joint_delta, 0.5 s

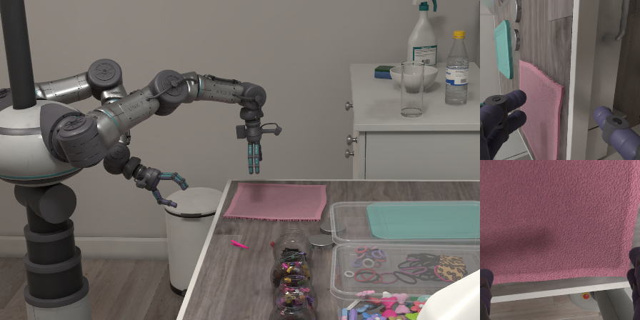R joints 109 -11 -33 43 34 -71 125, 474 -196 849, 4 -5 -100, -74 -67 1, 83, tips 0 -50 96, 8 49 97, -8 49 97. L joints 106 -12 51 116 7 58 -53, 269 -147 808, 53 -69 -50, -31 39 -87, 43, tips 0 28 96, 8 -27 97, -8 -27 97. Torso joints 222. Camera -697 -1644 1491, 58 75 -32, 78 -62 -4

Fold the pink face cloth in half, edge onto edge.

R506497492501507492497500 L510504508508509499497501t500500500i500501500m500501500 T456
